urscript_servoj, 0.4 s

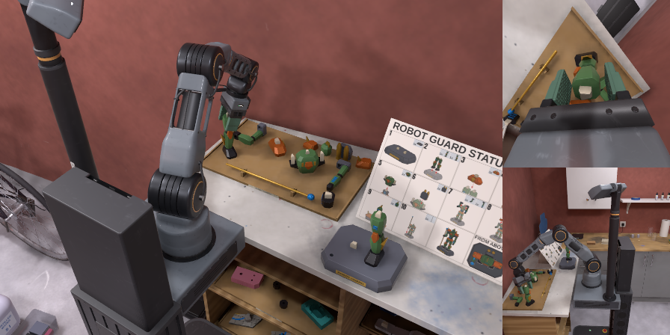R joints -16 35 92 16 67 42, 489 171 132, -28 19 -94, 56 83 0, 56. Torso joints 580. Base. Camera -615 -714 1121, 62 45 -64, 56 -83 -4
servoj([-0.2744, 0.6066, 1.6026, 0.2805, 1.1703, 0.7279])
rq_move(104)
set_torso([0.580])
set_base([0.000, 0.000, 0.0000])

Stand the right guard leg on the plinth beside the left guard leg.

rq_move(185)
set_base([0.000, 0.000, 0.0002])
